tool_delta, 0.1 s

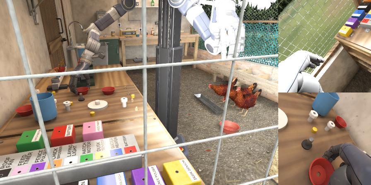R -310 334 891, 0 100 0, -61 0 -79, 63, tips 15 8 124, 23 86 126, 6 86 125, -10 41 65, -21 39 58. L 276 111 624, 0 100 0, 11 0 99, 96, tips 15 12 123, 21 -106 124, 4 -106 125, -13 -107 122, -28 -104 102. Base. Camera 1221, -1 38 93, 100 2 0

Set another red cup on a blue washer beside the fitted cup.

R499500488500500501484t500511500i499495500m500495499r500500498l501500498 L500500500 B500500500
